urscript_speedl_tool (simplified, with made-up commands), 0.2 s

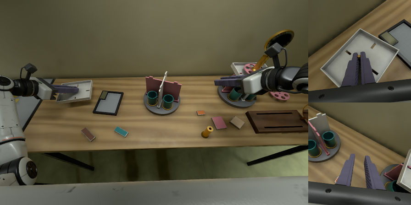R 280 378 380, -34 68 65, 89 0 46, 25. L -412 493 436, 39 71 58, 83 0 -56, 6. Base. Camera 562, 0 81 58, 100 0 0

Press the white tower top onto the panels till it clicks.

right: speedl(in_tool([0.000, 0.000, 0.000, 0.00, 0.00, 0.00]), a=5)
right: rq_move(206)
left: speedl(in_tool([0.166, 0.159, -0.049, -0.36, 0.01, 0.34]), a=5)
left: rq_move(255)
set_base([0.000, 0.000, 0.00])
